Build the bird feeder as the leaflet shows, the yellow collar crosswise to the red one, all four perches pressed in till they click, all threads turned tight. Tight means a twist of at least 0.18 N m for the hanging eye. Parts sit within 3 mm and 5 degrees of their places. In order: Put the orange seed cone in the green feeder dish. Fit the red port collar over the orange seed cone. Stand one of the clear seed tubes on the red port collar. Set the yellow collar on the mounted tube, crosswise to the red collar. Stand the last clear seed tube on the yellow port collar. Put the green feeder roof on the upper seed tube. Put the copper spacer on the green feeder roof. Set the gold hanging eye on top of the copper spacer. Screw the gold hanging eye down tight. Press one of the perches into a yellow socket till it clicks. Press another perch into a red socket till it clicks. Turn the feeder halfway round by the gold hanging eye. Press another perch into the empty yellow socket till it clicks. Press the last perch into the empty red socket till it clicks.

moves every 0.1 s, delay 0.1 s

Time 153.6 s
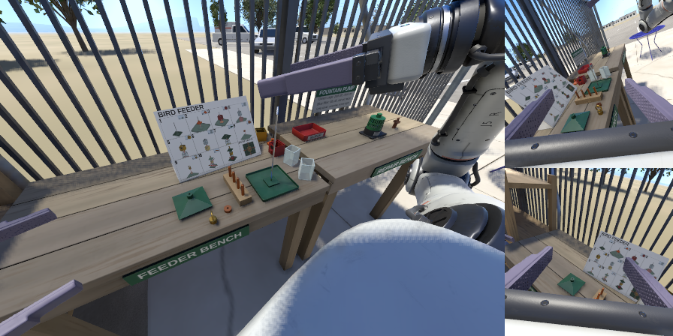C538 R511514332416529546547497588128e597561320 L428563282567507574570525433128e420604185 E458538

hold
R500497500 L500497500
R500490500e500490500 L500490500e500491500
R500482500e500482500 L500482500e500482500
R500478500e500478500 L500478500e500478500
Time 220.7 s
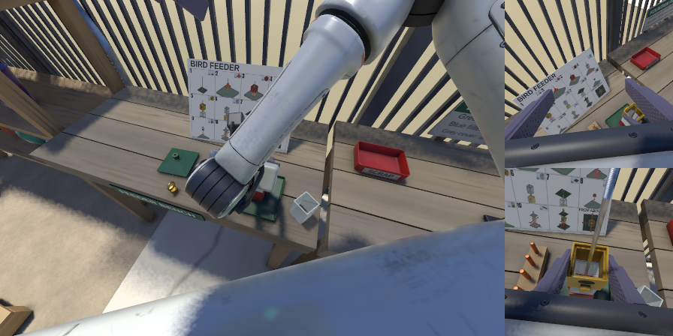C553 R504590325522565572596500471060e540499307 L471514343557562554568501427128e400534276 E488554

R500505500
R500504500
hold
hold
R500500500
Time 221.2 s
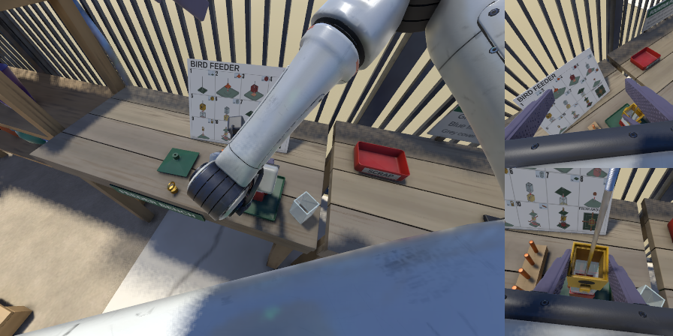C553 R504591326522565572596500471060e539500307 L471514343557561554568501427128e400534277 E488554

hold
hold
hold
R500500500500500500529
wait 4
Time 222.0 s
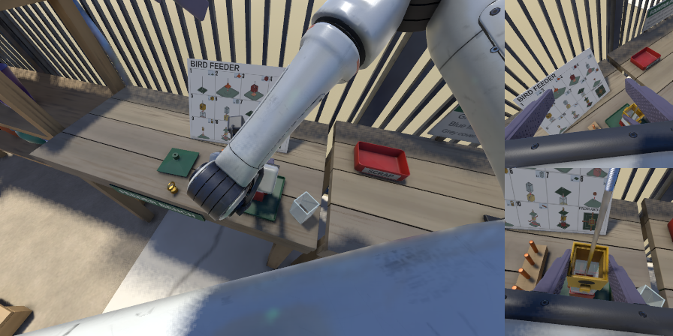C553 R504591326522565572596500471060e539500307 L471514343557561554568501427128e400534276 E488554

hold
hold
hold
R499499497
R498497494
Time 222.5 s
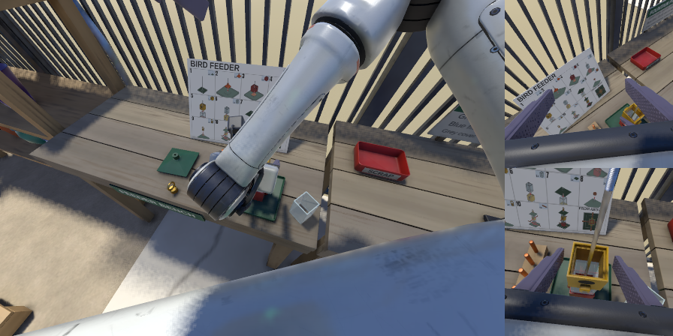C553 R504591325522565572596500471089e539500307 L471514343557561554568501427128e400534276 E488554

R497492489
R496487486
R495481488499499500500
R496477492499498500500
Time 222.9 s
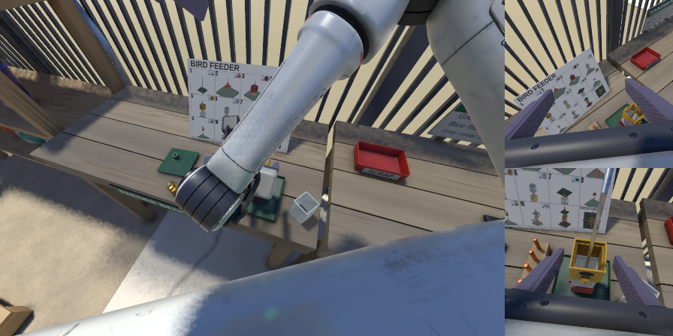C553 R503587320522566572596500471089e538498306 L471514343557561554568501427128e400534276 E488554

R500474502499496501500
R503473514498494501500
R506472527498492501500
R509472535498490501500
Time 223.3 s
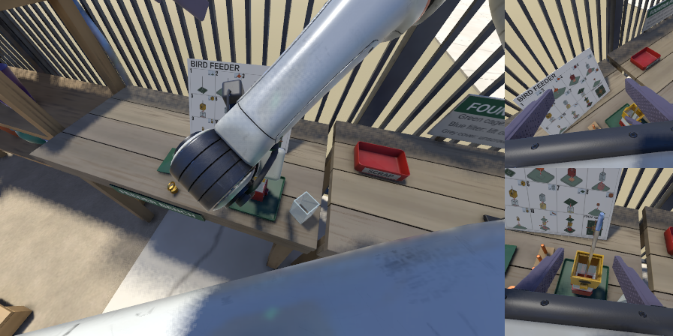C553 R503577322517567572597500477089e547492305 L471514343557561554568501427128e400534276 E488554

R512474541498488501500e560491494
R514476543499487501500 L501500499500500500460
R515479544500487501500 L503502496500500500460
R516483545500487502500 L506504492500500500460
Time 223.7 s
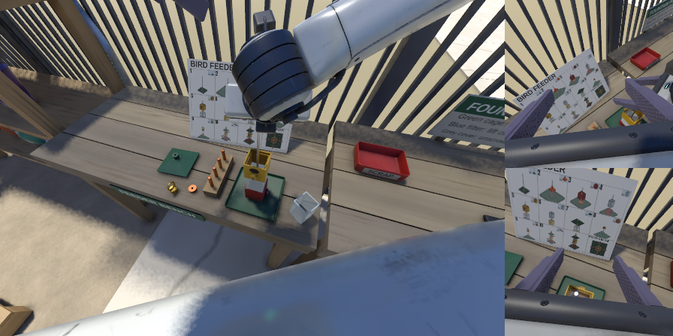C553 R508564341502570572600501496089e572488303 L471515342558561554568500427128e400534276 E488554

R518489545501486502500 L512508485
R520493545502486501500e546518488 L519511477499501501460
R522498544503487501500e538519488 L526515471499501501480
R523503543504488501500e533522490 L531517467499501501500
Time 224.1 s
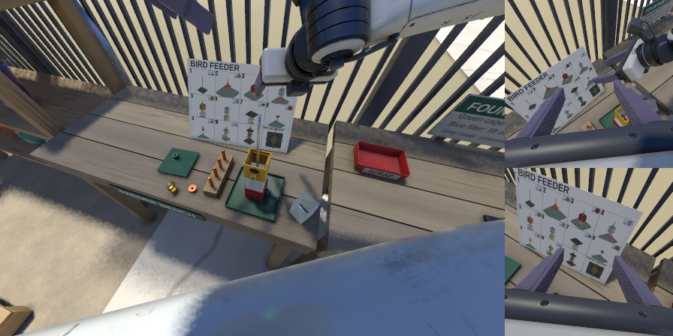C553 R516560361486569571599504517089e595495299 L477518335557562554568501427079e399536276 E488554

R524510541505489500500e528522492 L536519468499501501500
R525514538505491500500 L539520471499501501500
R522516531505493499500 L542521475498502501500
R517515524504495499500e513523499 L543522479498502501500
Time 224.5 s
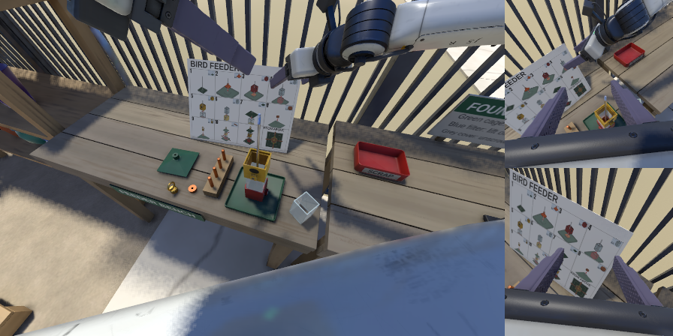C553 R526565379474564572595503531089e607504295 L494527321557563553567501426078e403539278 E488554

R512511516503497499500e509519500 L544524485498502502500
R508508510502498500500 L543528490498502502500
R503504504501499500500 L540532494498502502500
R501501501 L537536497498502502500
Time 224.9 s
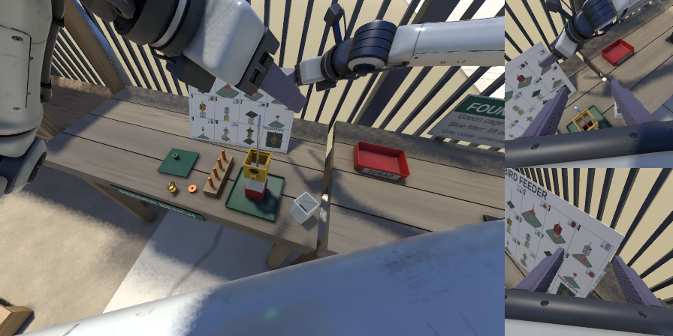C553 R531569385471562573593501536089e611512295 L511537316556566550566501425078e415540284 E488554

L532540498
L527544497499501502500
L522547495498502502500
L518549493498502502500e509529495
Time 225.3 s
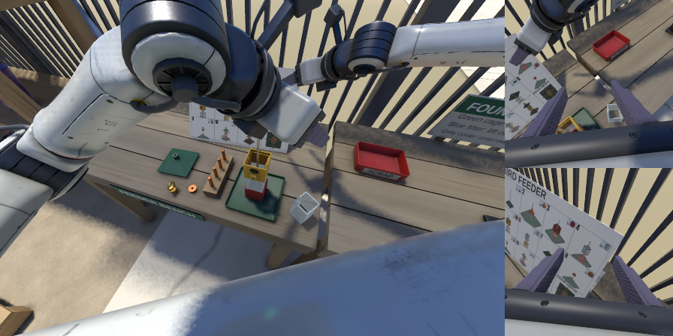C553 R531570385472562573593500536089e611512295 L527557315555569547564501423078e424547286 E488554

L513551490
L510551488499501501500
L507551486498501501500
L505551485498501502500
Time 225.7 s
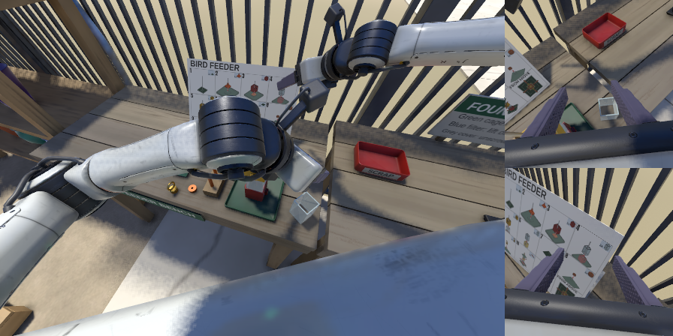C553 R531569385472562573593500536089e611512295 L532579310554572544562501422078e427560283 E488554

L504550484
L502547483499501501500
L501541484499501501500
L500533487
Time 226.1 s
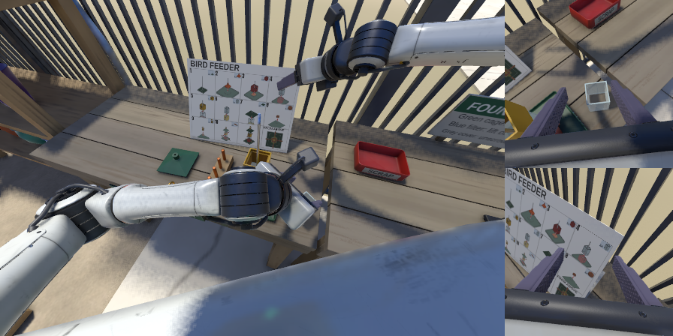C553 R531569385471562573593500536089e611512295 L534600303553574542561500421078e426571277 E488554

L500524491499500501500
L500515494
L500507497
hold
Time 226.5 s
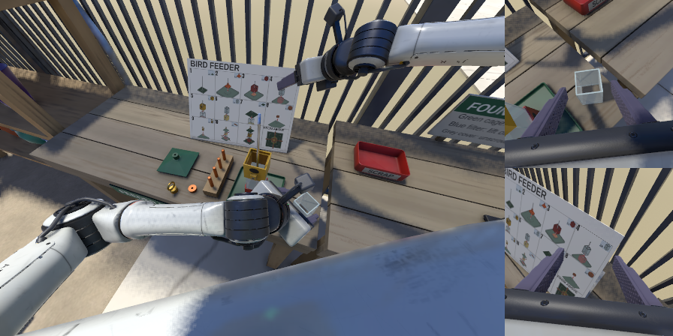C553 R531569385471562573593500536089e611512295 L534609300553574541561500421078e425577273 E488554

hold
L501502502
L503504504
L506508505
L508511506500501500500
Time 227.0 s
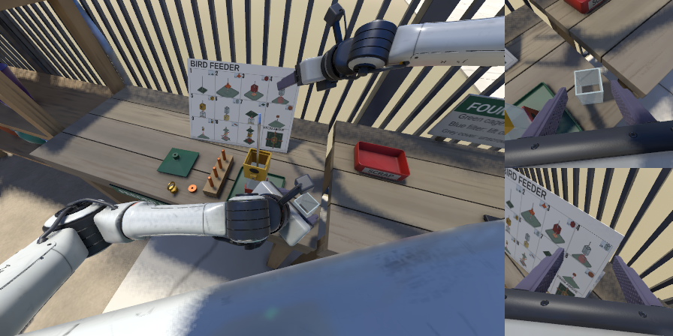C553 R531569385472562573593500536089e611512295 L534611300553574541561500421078e426577272 E488554

L511514508
L512515509
L510514508
L508512506
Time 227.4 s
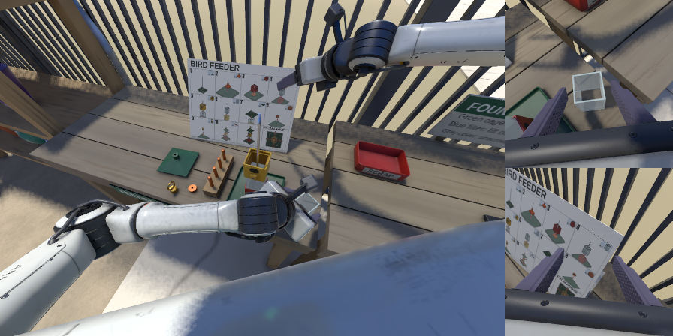C553 R531569385472562573593500536089e611512295 L539616304553574541560500420078e429579272 E488554

L506508504
L503505502
L501502501
hold
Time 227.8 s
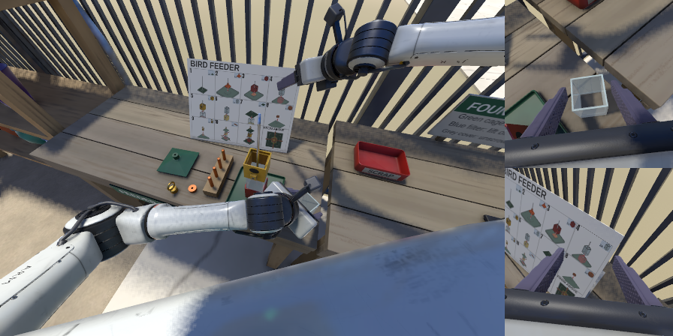C553 R531569385472562573593500536089e611512295 L541620306553574541561500420078e431580272 E488554

hold
L501500500500500500470
hold
L500500500
hold
